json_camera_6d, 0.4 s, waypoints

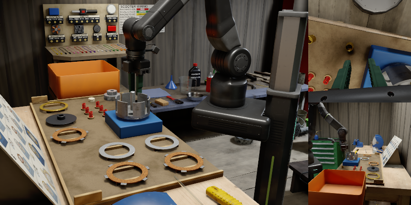R -68 -44 1279, -2 95 32, 66 25 -71, 31. Base. Camera 1357, 2 -95 -32
{"arm": {"position": [-0.068, -0.044, 1.279], "rotation": [0.749, -0.197, 0.632, 0.662, 0.250, -0.707], "gripper": 0.031}, "base": [0.000, 0.000, 0.000]}

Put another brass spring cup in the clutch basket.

{"arm": {"position": [-0.075, -0.004, 1.322], "rotation": [0.676, -0.223, 0.703, 0.737, 0.229, -0.636], "gripper": 0.031}, "base": [0.000, 0.000, 0.000]}
